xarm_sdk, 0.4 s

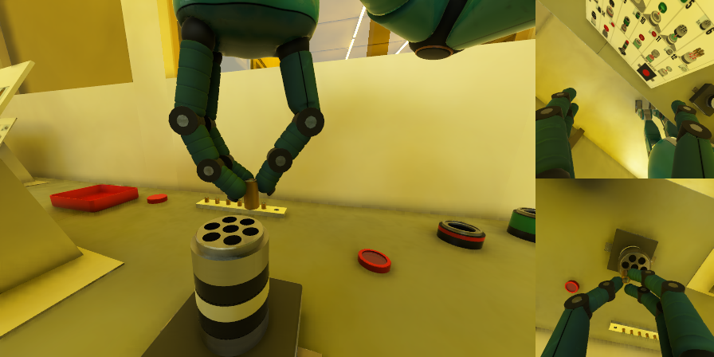R 321 -82 162, 0 0 -100, 35 94 0, 3, tips 0 -10 146, 12 12 147, -12 6 146. L 361 329 308, 24 0 -97, 0 -100 0, 126, tips 0 75 145, 12 -74 147, -12 -74 147. Base. Camera 191 -38 190, 89 -39 -22, -40 -91 0
right.set_servo_cartesian([321.4, -82.2, 162.2, -179.8, 0.2, 159.8])
right.set_gripper_position(17)
right.move_thumb(0.0, -10.5, 145.5)
right.move_index(11.5, 11.9, 147.1)
right.move_middle(-11.5, 6.5, 145.9)
left.set_servo_cartesian([361.5, 328.6, 307.6, -179.9, -13.7, -0.3])
left.set_gripper_position(850)
left.move_thumb(0.0, 75.1, 145.4)
left.move_index(11.5, -74.1, 146.5)
left.move_middle(-11.5, -74.1, 146.5)
base.move(0.0, 0.0, 0.0)

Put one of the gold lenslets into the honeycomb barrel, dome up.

right.set_servo_cartesian([320.4, -81.6, 160.0, -179.8, 0.1, 159.7])
right.set_gripper_position(0)
right.move_thumb(0.0, -6.6, 144.6)
right.move_index(11.5, 6.0, 145.0)
right.move_middle(-11.5, 6.3, 145.8)
left.set_servo_cartesian([361.5, 328.6, 307.8, -179.9, -13.7, -0.3])
base.move(0.0, 0.2, 0.0)
